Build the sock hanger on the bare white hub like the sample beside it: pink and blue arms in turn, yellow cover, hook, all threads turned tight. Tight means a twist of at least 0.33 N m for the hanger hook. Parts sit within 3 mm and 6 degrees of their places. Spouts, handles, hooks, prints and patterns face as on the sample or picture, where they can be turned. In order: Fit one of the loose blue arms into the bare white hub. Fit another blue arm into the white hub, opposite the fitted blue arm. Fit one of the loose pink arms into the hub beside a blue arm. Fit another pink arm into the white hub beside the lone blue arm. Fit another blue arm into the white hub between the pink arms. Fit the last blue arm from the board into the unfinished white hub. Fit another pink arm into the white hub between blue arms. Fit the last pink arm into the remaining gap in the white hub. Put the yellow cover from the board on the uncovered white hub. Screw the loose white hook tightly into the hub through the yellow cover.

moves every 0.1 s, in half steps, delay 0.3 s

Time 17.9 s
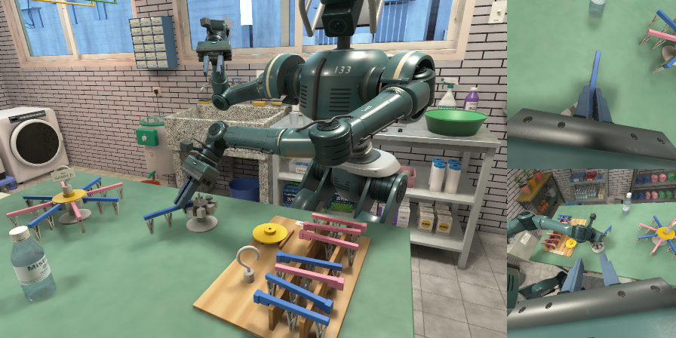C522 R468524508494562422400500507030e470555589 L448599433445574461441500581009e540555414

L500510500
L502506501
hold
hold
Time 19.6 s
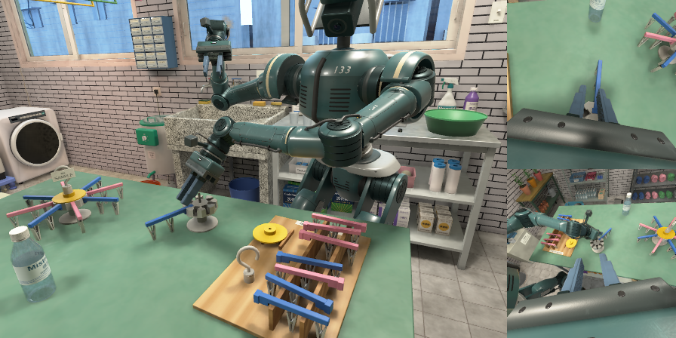C522 R468524508494562422400500507030e470555589 L453594429442573464447499585021e544553409

L585484434498536504500
L584488436500536504500e632478439
L585490434501536503500e634474453
L585492434501534503500e636472466
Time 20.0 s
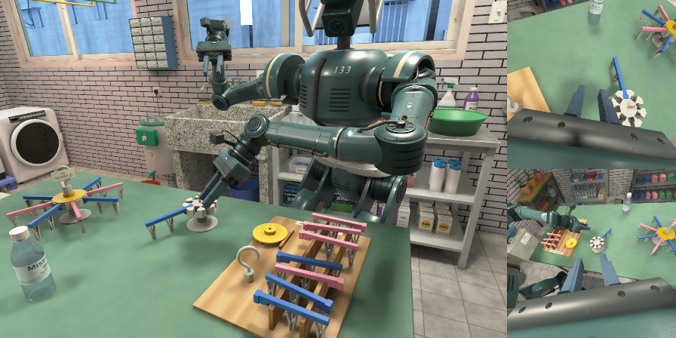C522 R468524508494562422400500507030e470555589 L469588416433571478469500595026e566551390

L586496437500534504500e630472481
L587502435500536504500
L585504434500536504500
L581506437500532504500
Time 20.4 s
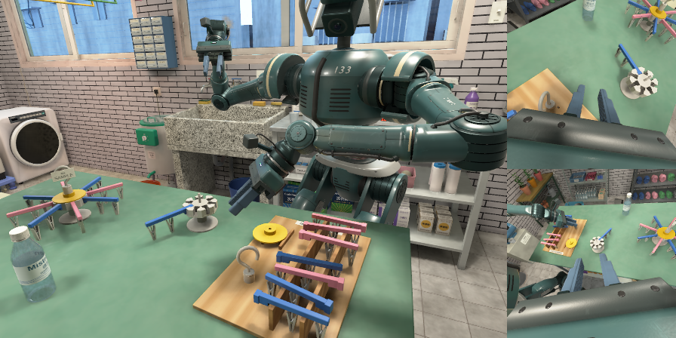C522 R468524508494562422400500507030e470555589 L487586403428569496494500600026e594546379

L579510440501532503500
L578518442501532503500
L569524451502530505500
L546530470501520503500
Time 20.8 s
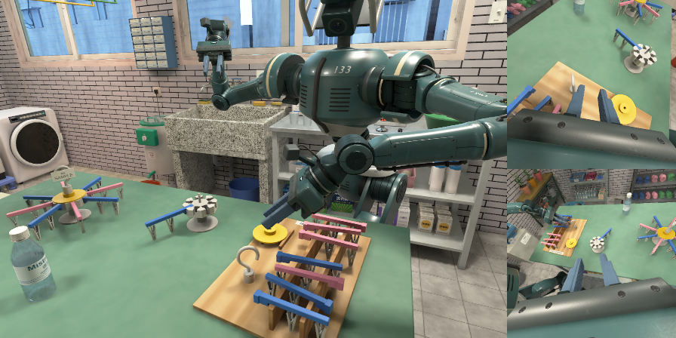C522 R468524508494562422400500507030e470555589 L507587388427566515521500598026e622541380

L521528486499510502500
L506518497500504500500
hold
hold
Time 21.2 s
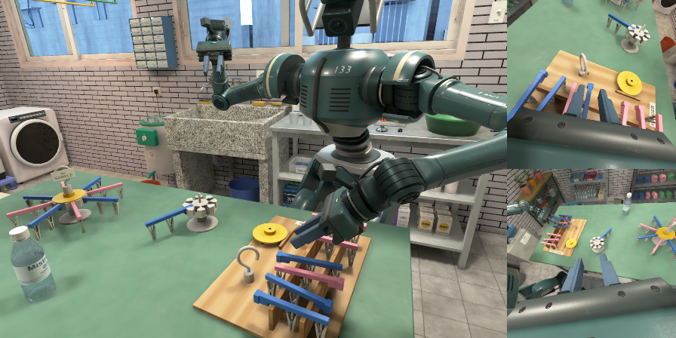C522 R468524508494562422400500507030e470555589 L518593381428565526535501594026e629543383

L494512503
L490526506
L491532504
L492530502
